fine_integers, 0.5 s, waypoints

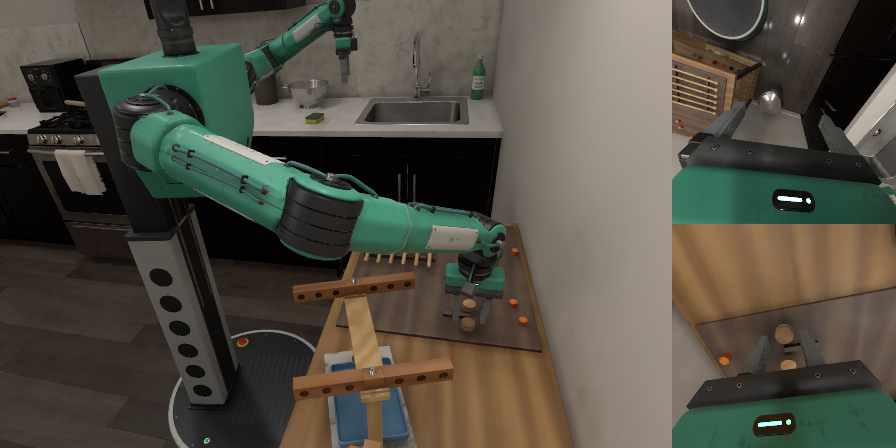R 673 -265 869, 0 0 -100, -99 17 0, 45. L 382 503 1239, 0 0 -100, 0 100 0, 110. Base. Camera 485 -936 1504, -11 86 -51, 99 8 -8
67337,-26478,86931,-20212,24039,29,4503,38222,50316,123894,-8,-31397,23,11000,0,0,0

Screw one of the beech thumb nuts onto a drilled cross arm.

67337,-26478,84531,-20362,23999,-1,4503,38237,50275,123916,-7,-31407,5,11000,4,50,6
